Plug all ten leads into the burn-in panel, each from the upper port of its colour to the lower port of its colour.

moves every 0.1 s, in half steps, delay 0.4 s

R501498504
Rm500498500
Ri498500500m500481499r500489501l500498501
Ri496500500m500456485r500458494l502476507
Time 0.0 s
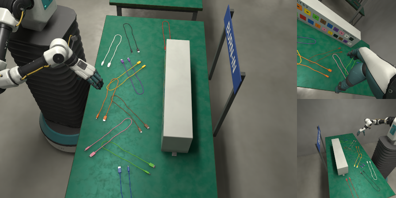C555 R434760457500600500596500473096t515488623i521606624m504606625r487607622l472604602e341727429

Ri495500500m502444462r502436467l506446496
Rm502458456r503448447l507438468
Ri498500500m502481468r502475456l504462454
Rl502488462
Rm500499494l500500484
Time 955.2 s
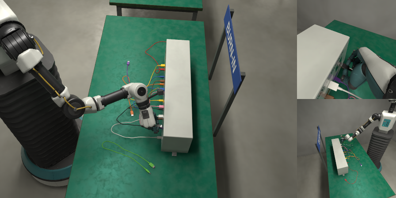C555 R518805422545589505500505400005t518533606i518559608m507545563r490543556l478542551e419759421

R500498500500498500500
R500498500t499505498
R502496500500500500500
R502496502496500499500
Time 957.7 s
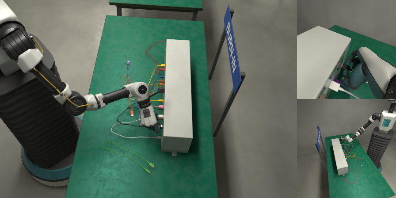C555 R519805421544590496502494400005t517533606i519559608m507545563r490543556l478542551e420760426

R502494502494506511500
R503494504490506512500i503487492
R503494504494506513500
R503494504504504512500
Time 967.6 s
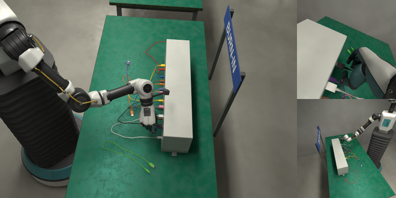C555 R515805421530595497490500401012t517528606i518567608m507543574r490540566l479539559e425758429

hold
Ri500495500
Ri501495500
Rt500501500i501495500
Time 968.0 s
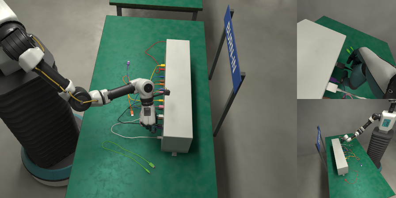C555 R515805422530595496487500401012t517528606i518567608m507543574r490540566l479539559e425758430

Rt500497500i501494500
Rt500496500i500494500
Ri500495499
Rt500502500i500498499
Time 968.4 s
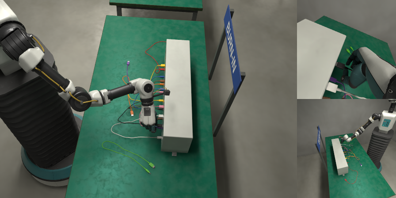C555 R515805422530595496487500401004t517533606i518560608m507543574r490540566l479539559e425758430

Rt501510497i501494496m500500498r500500498l500501499
Rt500505500i500498500m499500500r499500500l500500501
Rt500504501r500500501l500500501
Rt501505497i501494497m499500500r500501500l500500499
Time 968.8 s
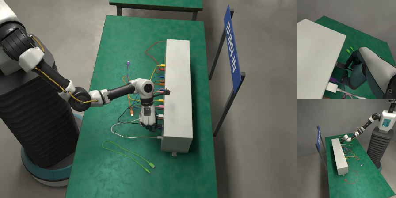C555 R515805422530595496487500401004t517530606i519553608m507543574r490540566l479539559e425758430

Rt502514492i503486491m500500497r500500497l501500497
Rt503520486i505481485
Rt502520488m501500497r500500497l501501497
Rt503520488i504482487m500500497r500500497
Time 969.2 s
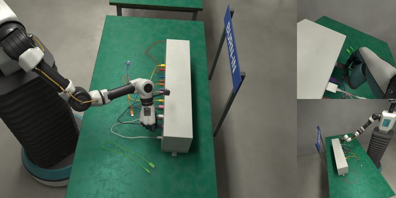C555 R515805422530595496487500401000t517535607i519552608m506543574r490540566l479539560e425758430

Rm500500497l500500498
Rt503520487i504482486m500500497r500500497l500500498
Rt503521487i504481485m500500497l500500498
hold
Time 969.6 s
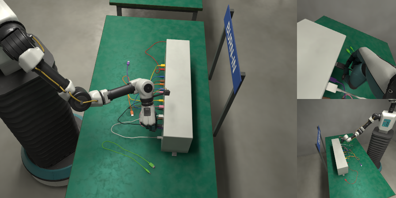C555 R515805421530595496487500401000t518537605i519550607m506543570r490540563l479539557e425758430

Rm500500497r500501498l500501498
R500494502
R502494502500500502500
R504492501m500501499r500501498l500501499
R506492501501500504500
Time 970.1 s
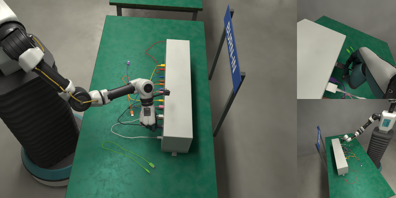C555 R515805421530595496487500401000t517537606i519550608m506543566r490540559l479540553e425758430

R508492501
R509492503t504521486m500501499r499501499
hold
hold
